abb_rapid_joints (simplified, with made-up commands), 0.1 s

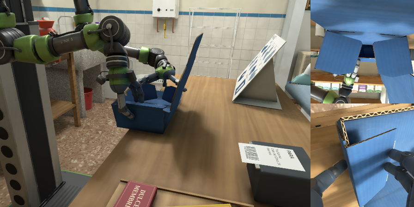R joints -10 -3 108 -23 -97 -78, 489 -157 926, 24 32 -92, 0 94 33, 60, tips 0 -32 145, 12 49 146, -12 42 146. L joints 11 0 80 75 -57 162, 512 85 915, -1 -91 -42, 100 -2 2, 126, tips 0 103 127, 12 -102 129, -12 -100 130. Torso joints 739. Base. Camera 715 -779 1206, -23 90 -37, 97 25 3
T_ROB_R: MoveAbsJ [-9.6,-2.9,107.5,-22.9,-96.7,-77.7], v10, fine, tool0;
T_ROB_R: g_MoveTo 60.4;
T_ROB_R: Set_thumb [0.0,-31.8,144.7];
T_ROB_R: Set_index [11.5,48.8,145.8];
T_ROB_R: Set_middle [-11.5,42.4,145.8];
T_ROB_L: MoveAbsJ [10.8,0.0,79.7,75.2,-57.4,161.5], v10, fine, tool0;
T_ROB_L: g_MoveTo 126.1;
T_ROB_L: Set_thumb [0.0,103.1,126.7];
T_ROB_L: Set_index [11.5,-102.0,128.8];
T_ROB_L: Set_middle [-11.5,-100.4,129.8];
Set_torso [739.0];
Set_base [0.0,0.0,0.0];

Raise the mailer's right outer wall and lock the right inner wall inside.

T_ROB_R: MoveAbsJ [-11.1,-2.8,107.1,-25.3,-96.9,-77.0], v100, fine, tool0;
T_ROB_R: g_MoveTo 45.8;
T_ROB_R: Set_thumb [0.0,-28.6,144.3];
T_ROB_R: Set_index [11.5,40.8,146.4];
T_ROB_R: Set_middle [-11.5,35.3,145.8];
T_ROB_L: MoveAbsJ [10.8,0.0,79.8,75.2,-57.4,161.6], v10, fine, tool0;
T_ROB_L: Set_thumb [0.0,103.0,126.9];
T_ROB_L: Set_index [11.5,-102.3,128.6];
T_ROB_L: Set_middle [-11.5,-102.0,128.4];
